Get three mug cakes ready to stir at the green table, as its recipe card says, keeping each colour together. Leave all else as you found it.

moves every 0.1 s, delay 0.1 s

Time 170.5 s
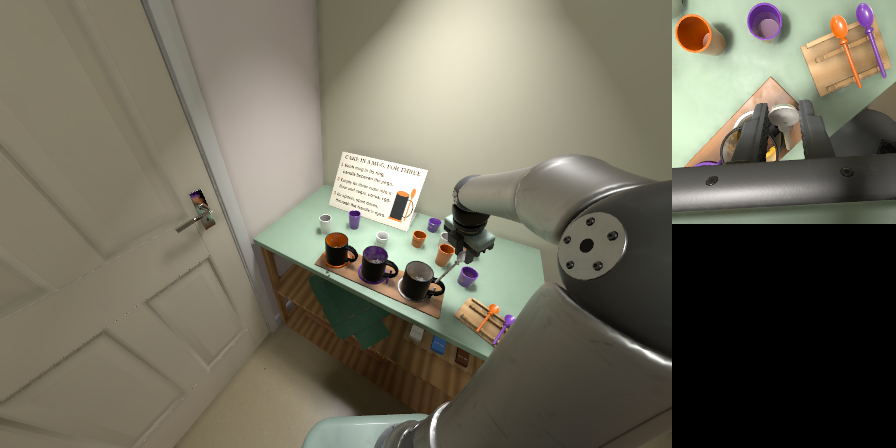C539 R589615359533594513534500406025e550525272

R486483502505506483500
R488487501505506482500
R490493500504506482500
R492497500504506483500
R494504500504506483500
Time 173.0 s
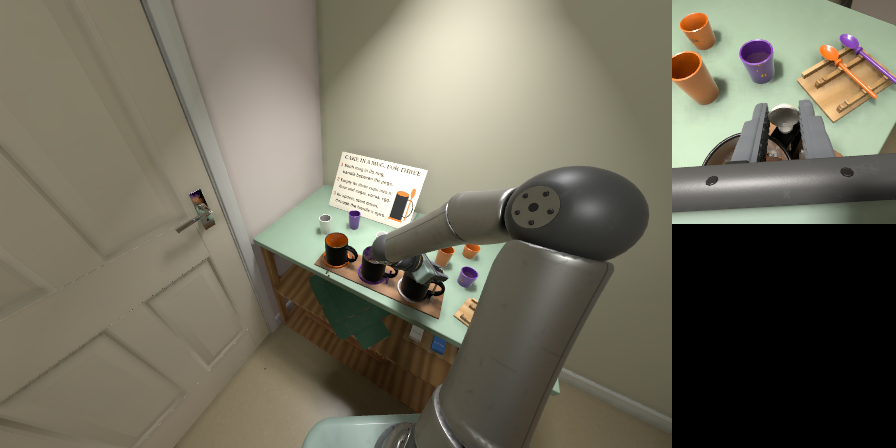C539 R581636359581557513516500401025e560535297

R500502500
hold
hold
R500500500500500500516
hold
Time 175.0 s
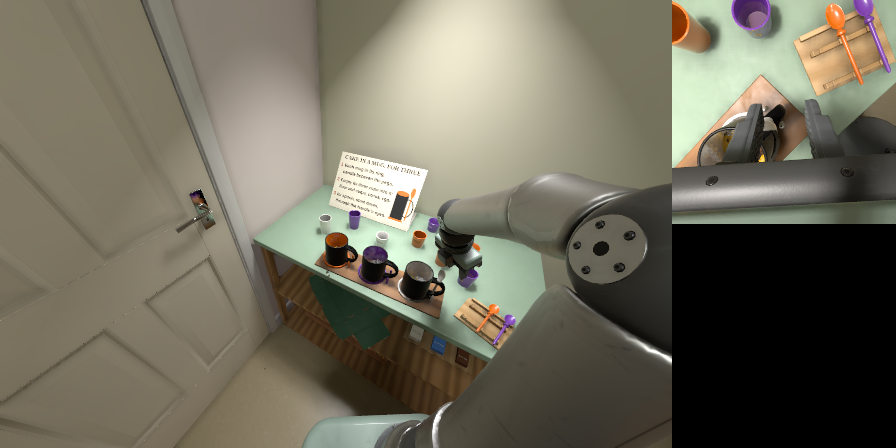C539 R589627355533594512535500406035e552525272

R527518490493494517500e550513502
R528519490493493517500
R528519490492493517500
R528519490492494516500
R528519489492494516500
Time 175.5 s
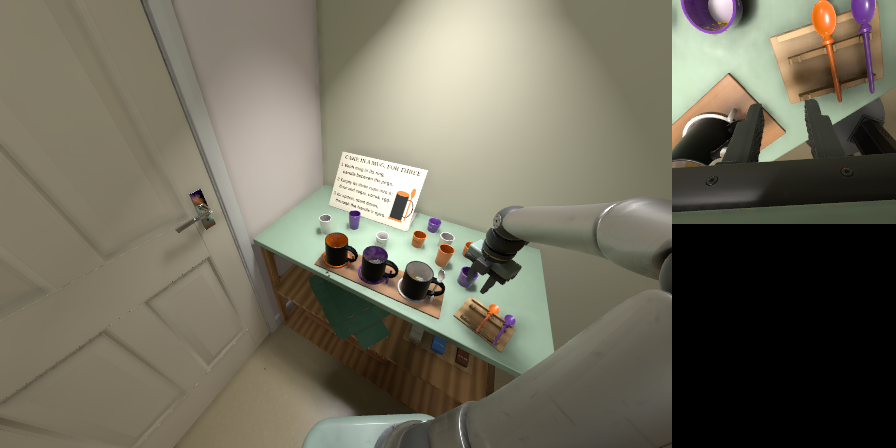C539 R604638349500600500546500411035e578533273

R528518489491494516500
R529518489490494516500
R529517489490494515500
R529517489490494515500
R529517489490494515500
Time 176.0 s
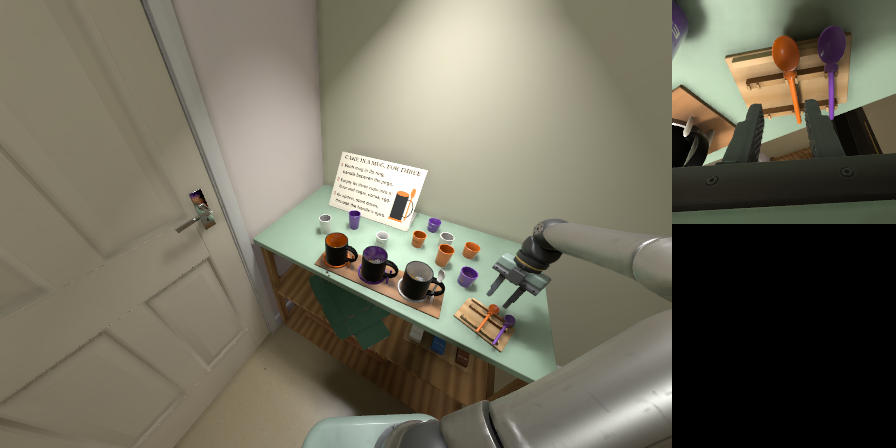C539 R620647343471594481556500417035e603552278

R528516490490495514500
R523513491491495511500
R517509493493496508500
R510505497496498505500
hold
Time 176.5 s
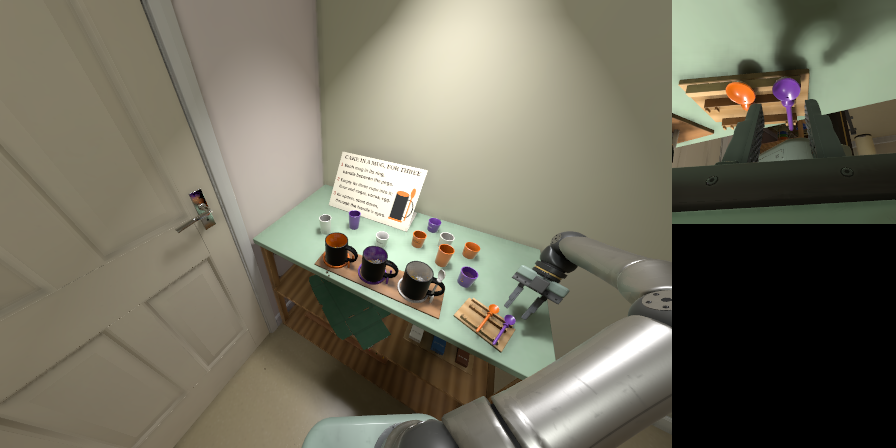C539 R632654339454581464563501422035e616573286

R500500500
hold
R500500500
R498505498
R495514496500499499500
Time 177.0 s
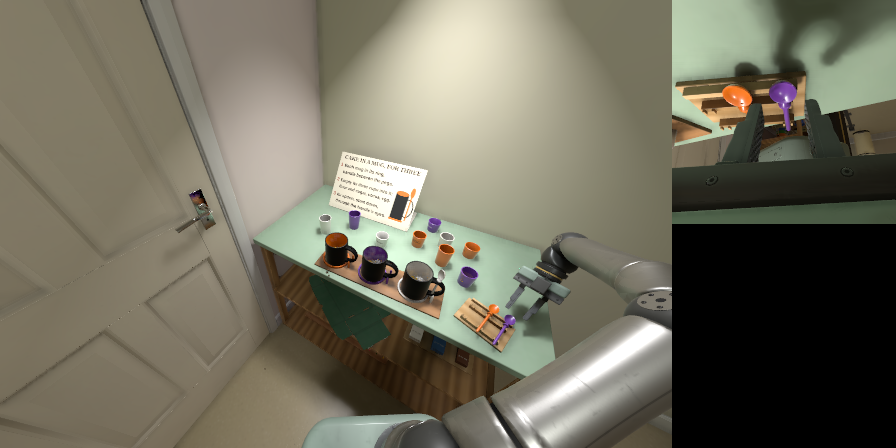C539 R632654338454581463563500422035e617574287

R494519495
R494517496
R496511497
hold
R500501500
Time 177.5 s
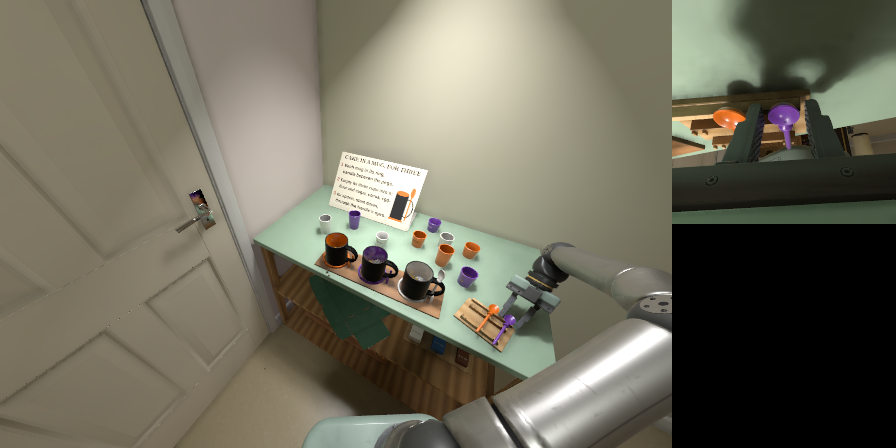C539 R630662336455581463563500423035e618575286

R500501500500500500465
hold
hold
hold
R500499500
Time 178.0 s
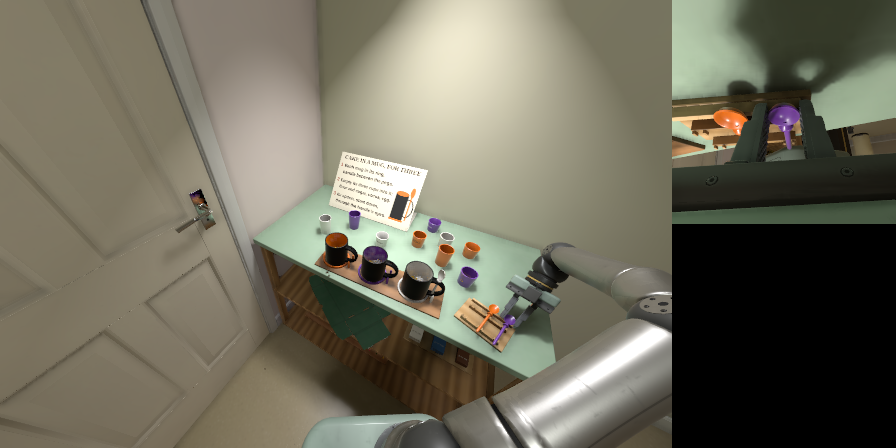C539 R630662337455581463563500423026e618575286

R500493500
R500485501501500498500
R497473503505501494500
R492463506509501490500e481461480
R484460509511500487500e474455478
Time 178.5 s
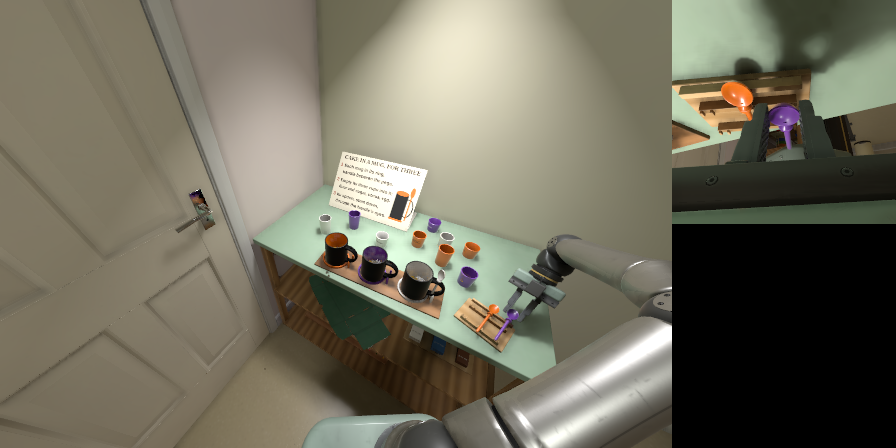C539 R629653337460586468563500422025e615569284

R478463513511500486500
R471467515512500486500
R466470517512500486500
R462473519511500486500
R459475521511500486500
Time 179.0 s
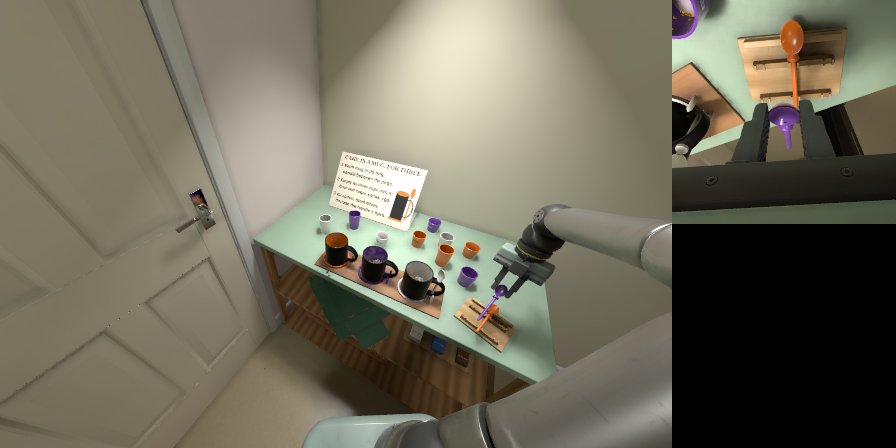C539 R614635345485598488563500422025e596545274

R458477521512500486500
R457478520512500487500
R457478520511500487500
R458477521511500487500
R457476521511500487500
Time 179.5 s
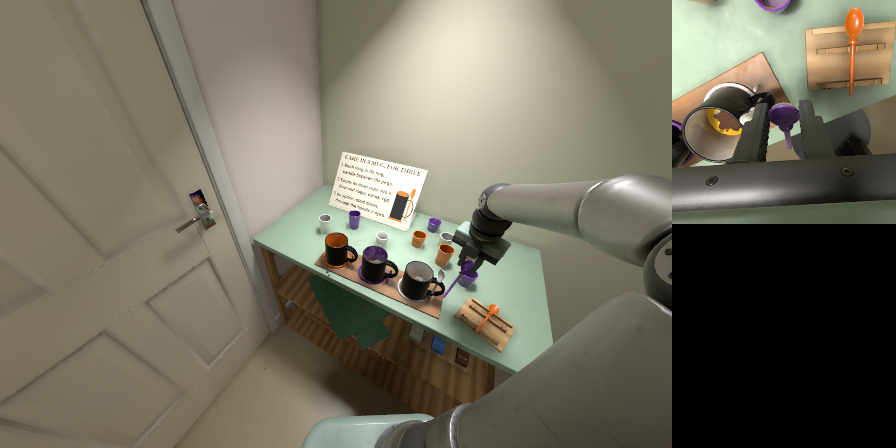C539 R590622357512599510563500422025e567529270

R458477520511500486500
R457477521511500486500
R457477521511500486500
R459479520511500486500
R460483519511500486500
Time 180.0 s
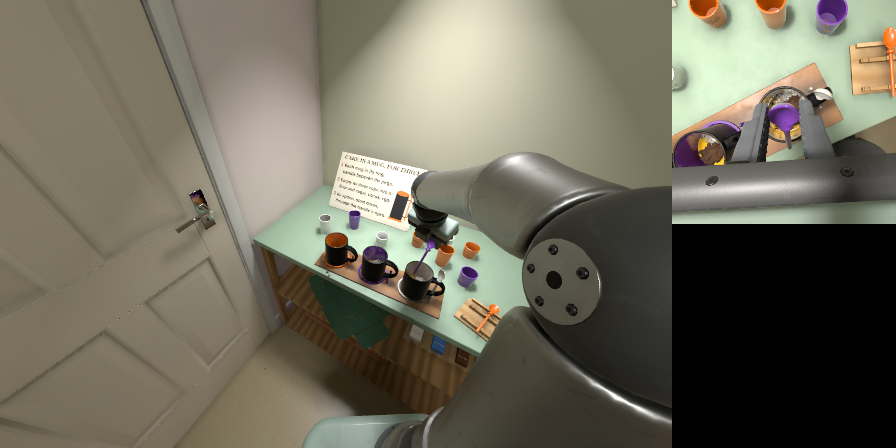C539 R567609368537588530563500422025e540523267

R464490517511500486500
R469497516512500486500e527503518
R476507513512500486500
R483514511511500487500
R489517507509500490500
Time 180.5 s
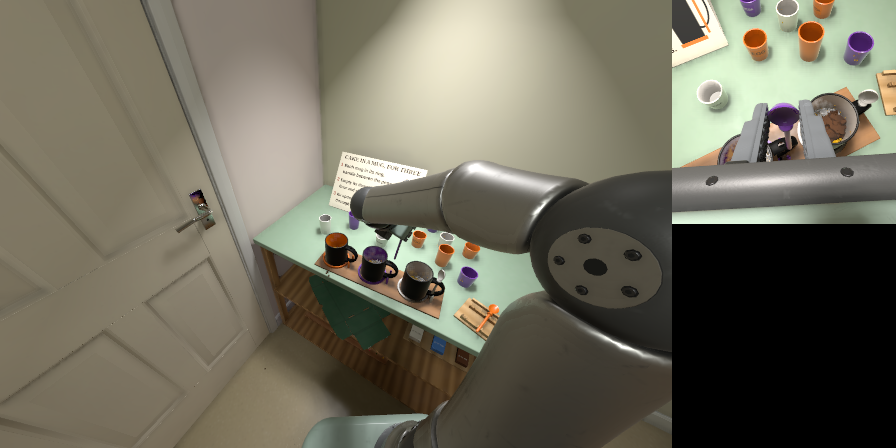C539 R550608376558567546563500422025e546525274

R496516504506500494500
R500509501
R501503500
hold
hold
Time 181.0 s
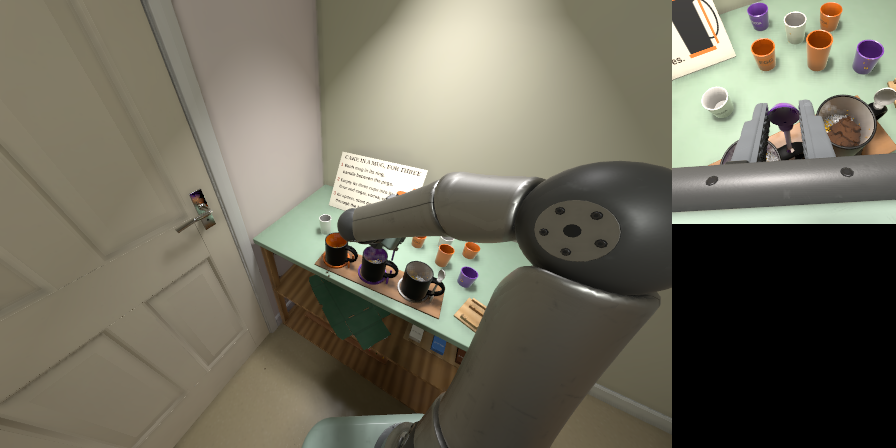C539 R548613377563559551563500422025e552528285

R500504500500500499500
R500509500
R500516500500500499500
R500521499
R500528500e512513526
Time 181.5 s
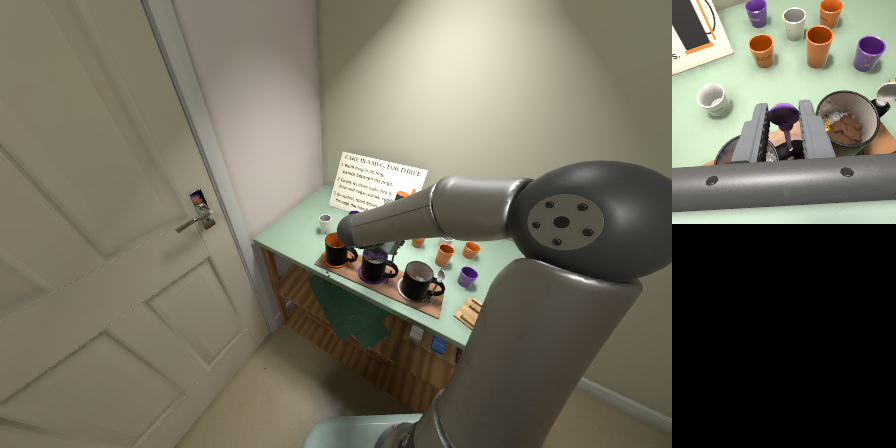C539 R548618377564558551563500422025e553529288

R500532500e514516530
R500533500e511517529
R499529500
R500520500
R501512499
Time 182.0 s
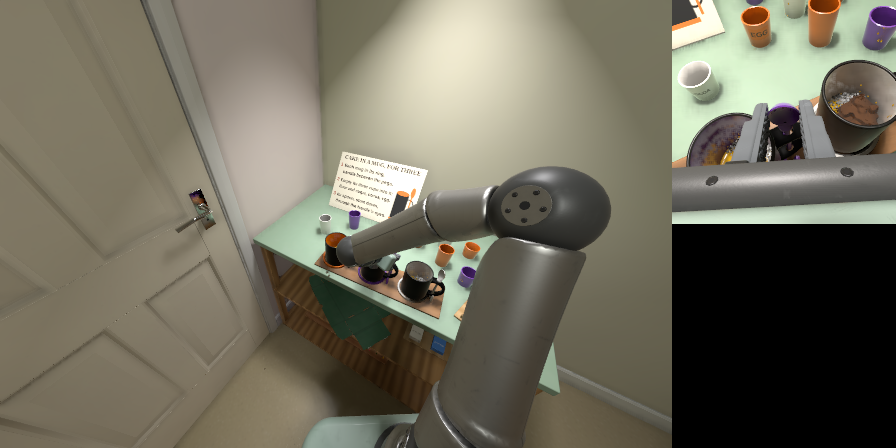C539 R548634377563558551563500422025e559537303

R500506499
hold
hold
hold
R501499500500500499516
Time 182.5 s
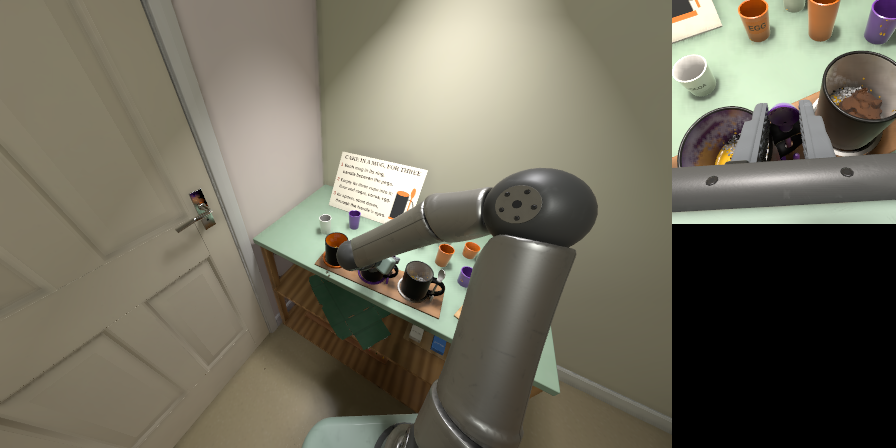C539 R548637377563558551563500422025e560539305

hold
R500500500
hold
R498496498
R494490495
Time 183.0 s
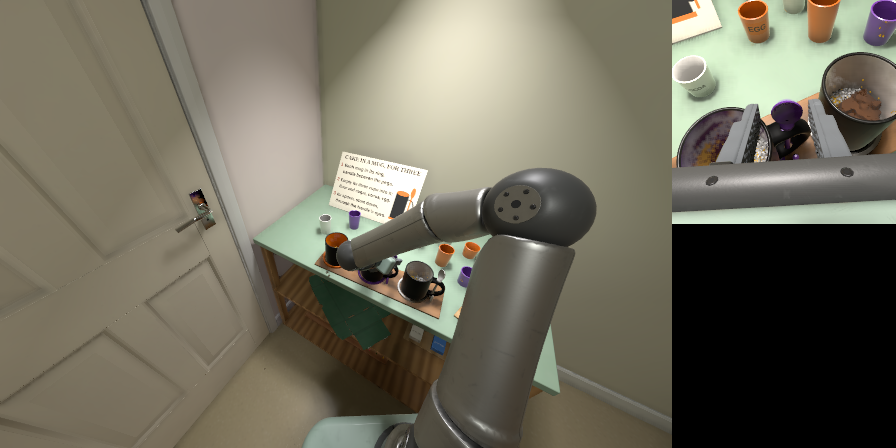C539 R548636377564558551563499422041e559539306

R492479493498500503494
R492466493493501509500e494478458
R497461492490501513500e495477448
R506466494489500514500e495481450
R516476494488499515500e498488459
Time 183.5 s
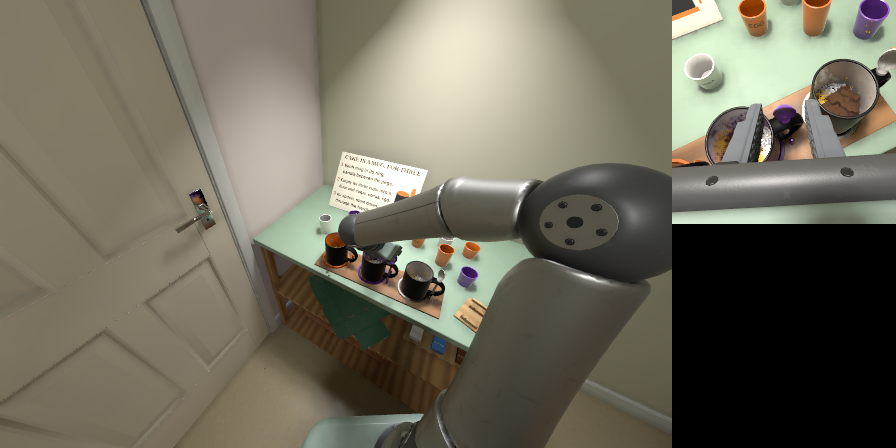C539 R545621373555571544562500422035e556530289

R524486492488500515500e508494469
R531495490489500515500e523501480
R538504488489500515500e539508488
R543511486488500514500
R546516486488500514500
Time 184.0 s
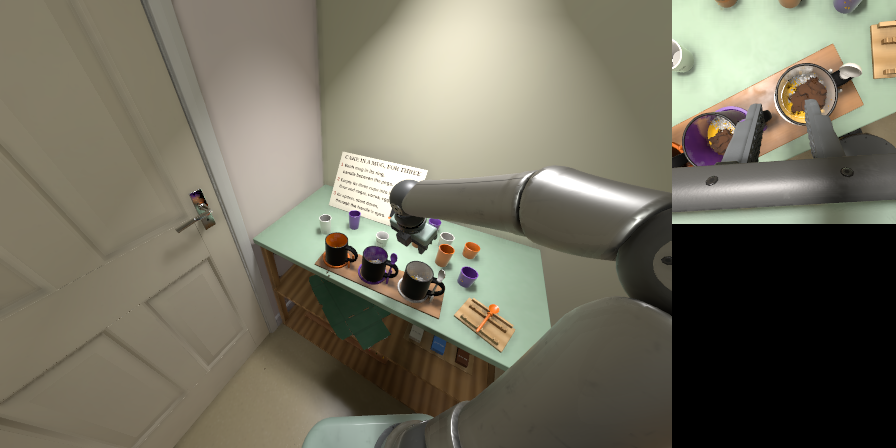C539 R561617368532591526563500422035e565528274

R547518485488500514500
R547518484489500514500
R546518485489500514500
R547517485488500514500
R547517486488500514500
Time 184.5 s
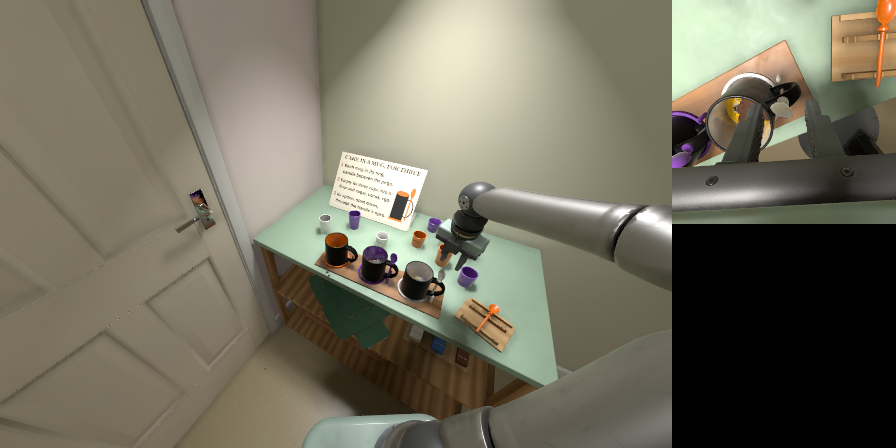C539 R587627360505600505563500422035e593542271

R546517485489500514500e537536502
R546518485489500513500e534537505
R545518485488500514500
R541520487488500514500
R537524488488500514500
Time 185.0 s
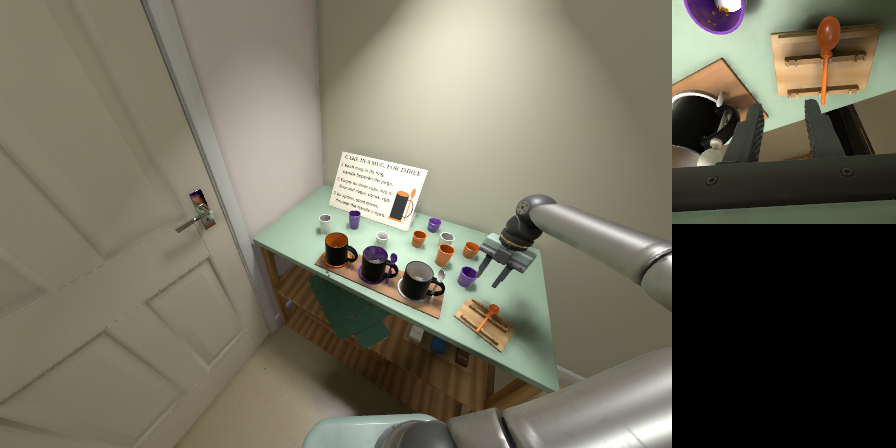C539 R612636352478596483563501422035e612561273

R530528489488500513500
R522532492489500513500
R514530494491500511500
R506524497493500508500
R501514498496500504500
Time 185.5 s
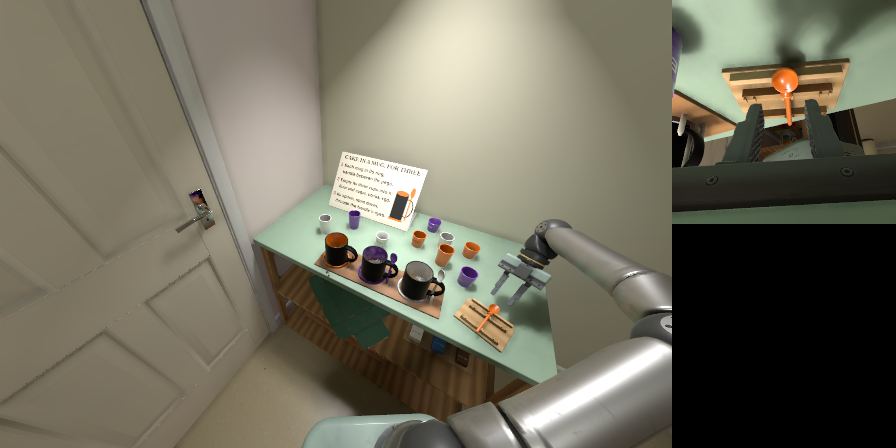C539 R625652347456583465563500422035e622582284

R500506499
R500501500
hold
hold
R498509498
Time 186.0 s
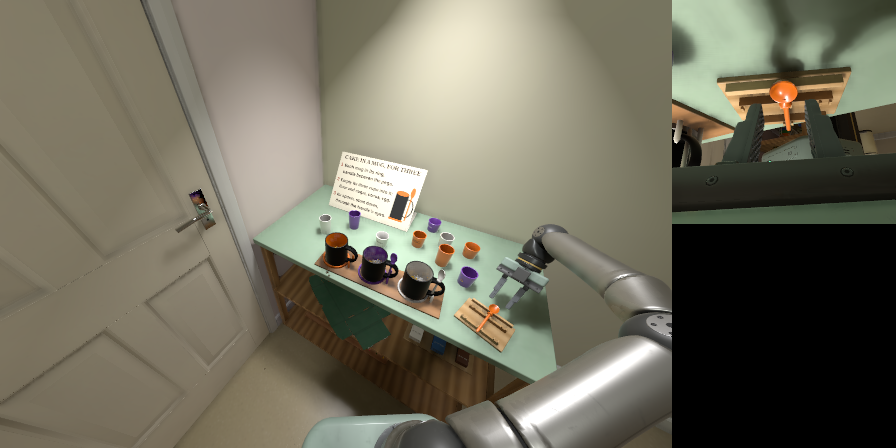C539 R625654347454581463563500422035e623586286

R495518496e505509495
R495519496500499500500
R496514497
R497508498
hold
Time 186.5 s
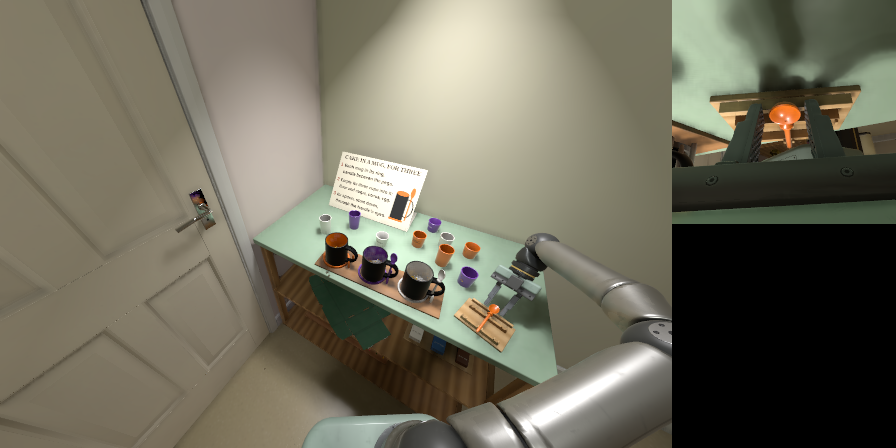C539 R623662345455581463564500423035e624589284

hold
R500500500500500500465
hold
hold
hold
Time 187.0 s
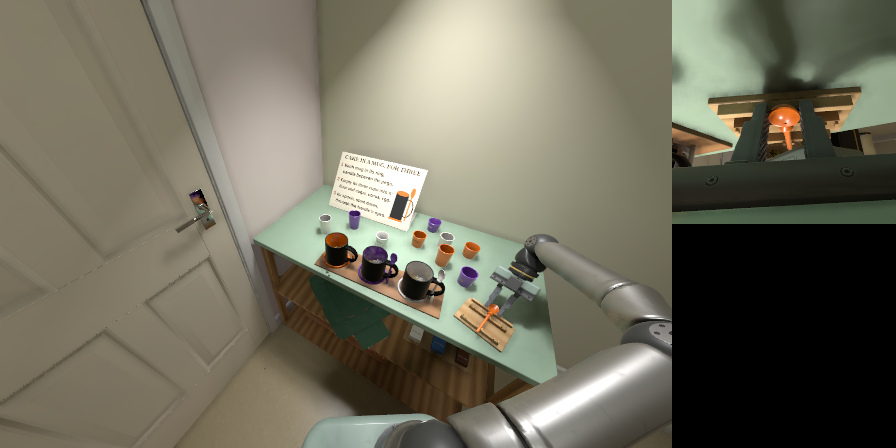C539 R623662345455581463564500423026e625589284

R500498500
R500492500501501499500
R500484501501501498500
R498470502504501495500
R494458505507502492500
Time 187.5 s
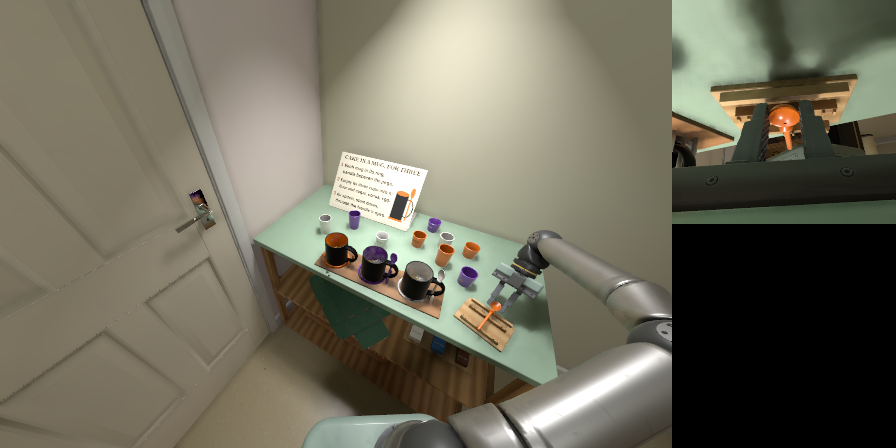C539 R623657346456583464563500422025e624587283

R486453507509503489500
R479455512510503487500e481457482
R471459515510503487500e478460486
R465465517509503487500e474462491
R460471519509502487500e472465496
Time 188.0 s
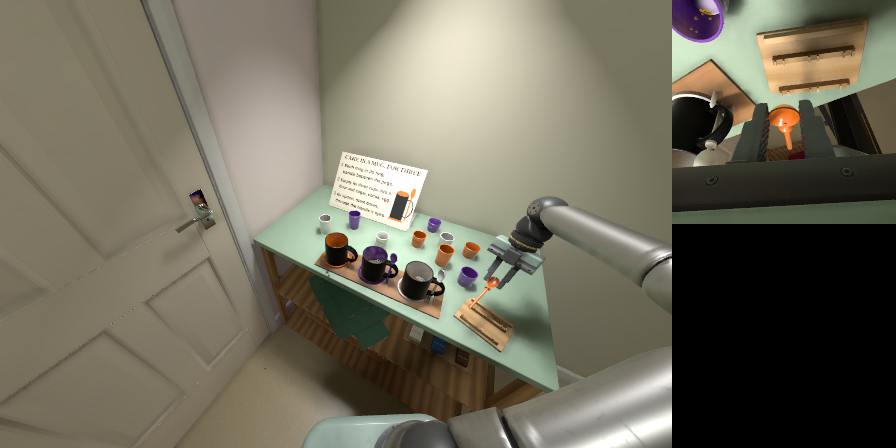C539 R612633352476595482559500419025e614564274

R456476521509502488500
R455480521508503489500
R454482521508503489500
R454482521508502489500
R454481521508502489500
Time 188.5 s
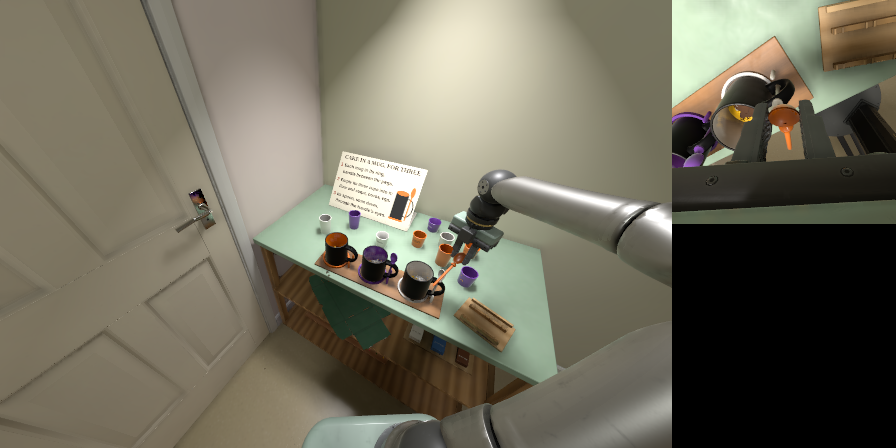C539 R587621363498600499555500416025e598546275

R454481521507502488500
R454481520507502488500e464482514
R454482520507502489500e465485514
R455482521508502489500e465487516
R454481521508502488500e465491519
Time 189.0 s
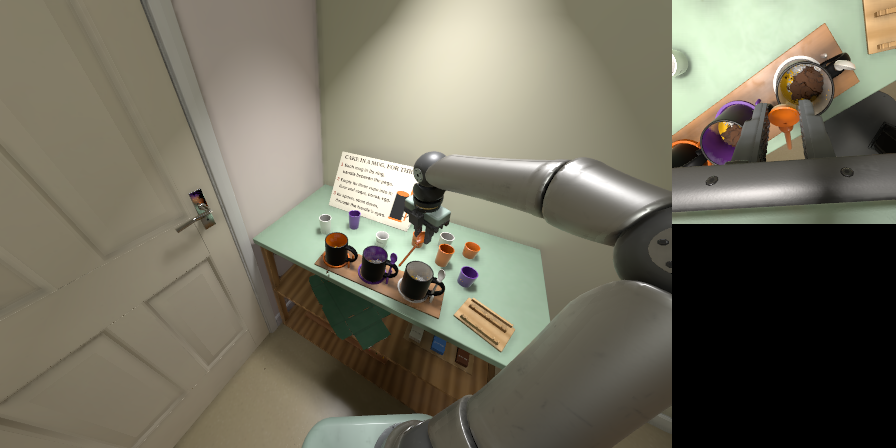C539 R562611374520597512551500414025e577535282

R454480520507503488500e467495522
R454480521507503488500e470500526
R454481521507502487500e472504530
R453484520507502486500e472508534
R453488520508502486500
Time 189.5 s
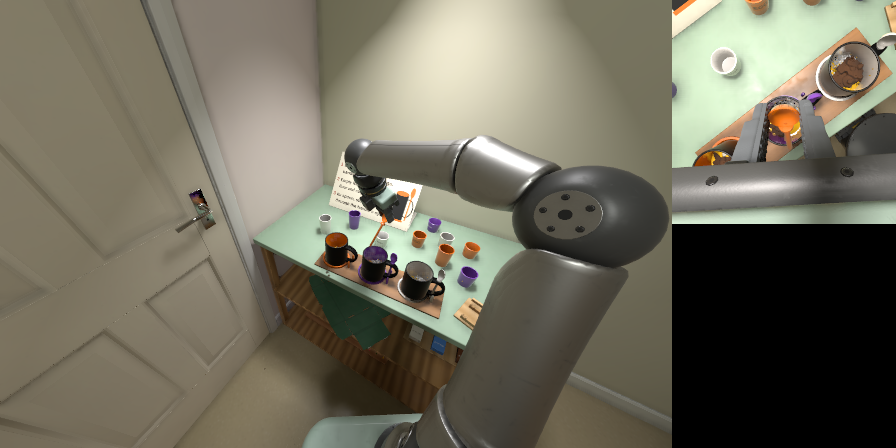C539 R536600385543587523547500412025e560533295

R456498520508503485500
R462509517508503483500
R471524513508502483500
R481533509507502485500
R491531505505502489500e484519524
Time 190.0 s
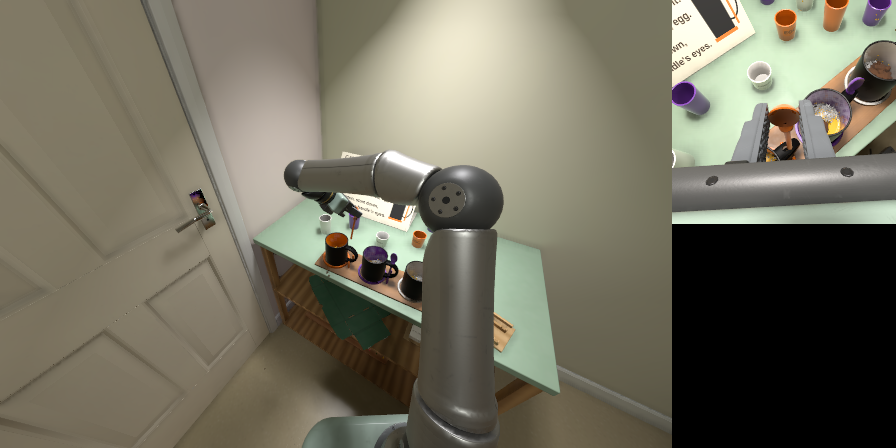C539 R516605394568566532542500409025e542542315

R497522502503501494500
R500511499501500498500
hold
hold
hold
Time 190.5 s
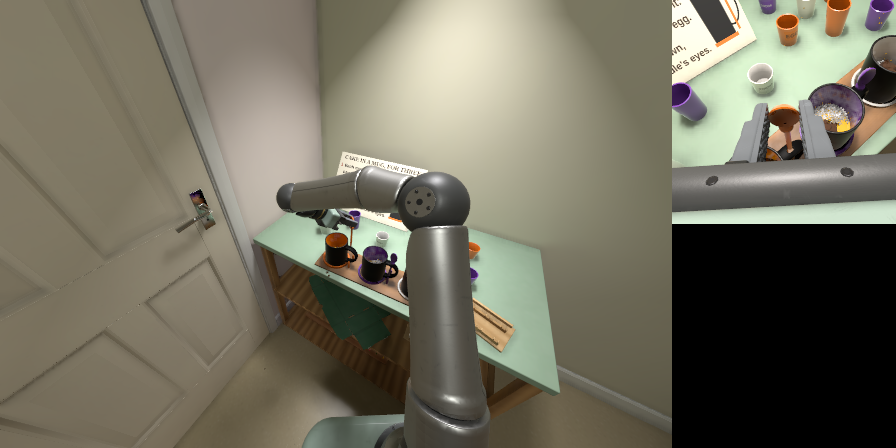C539 R515613395574559533541500409025e537548322

R501503501
R502506501
R501507500
R500508500
R500514500
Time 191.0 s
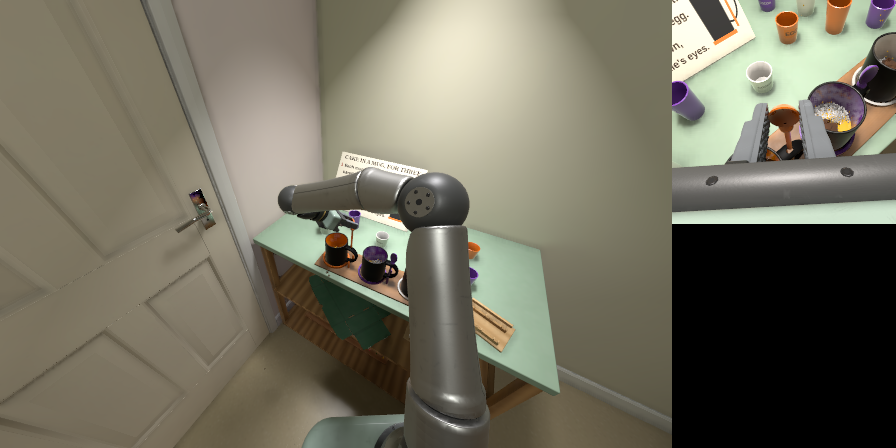C539 R515616395574559533541500409025e537548322

R500521500
R500526500
R500529500e500513513
R500529500e500514513
R500526500500500500500e499513511
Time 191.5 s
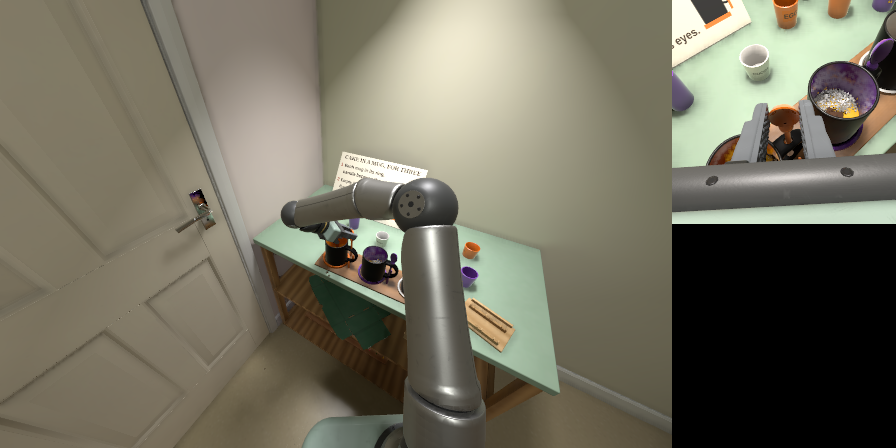C539 R515629395574559533541500409025e537553327

R499519500
R500512500
R500505500
hold
hold
